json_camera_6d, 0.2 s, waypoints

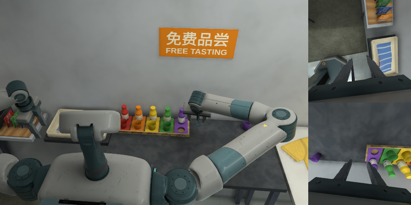R 219 85 1403, 12 36 92, -98 -12 18, 59. L -524 126 1260, 3 65 76, 9 -76 65, 59. Base. Camera 1076, -1 -77 -63
{"right": {"position": [0.219, 0.085, 1.403], "rotation": [-0.179, 0.924, -0.339, -0.977, -0.125, 0.175], "gripper": 0.059}, "left": {"position": [-0.524, 0.126, 1.260], "rotation": [-0.995, -0.051, 0.082, 0.093, -0.757, 0.646], "gripper": 0.059}, "base": [0.000, 0.000, 0.000]}

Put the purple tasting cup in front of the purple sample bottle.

{"right": {"position": [0.287, 0.083, 1.403], "rotation": [-0.230, 0.916, -0.329, -0.962, -0.162, 0.221], "gripper": 0.059}, "left": {"position": [-0.524, 0.126, 1.260], "rotation": [-0.995, -0.052, 0.082, 0.093, -0.757, 0.647], "gripper": 0.059}, "base": [0.000, 0.000, 0.000]}
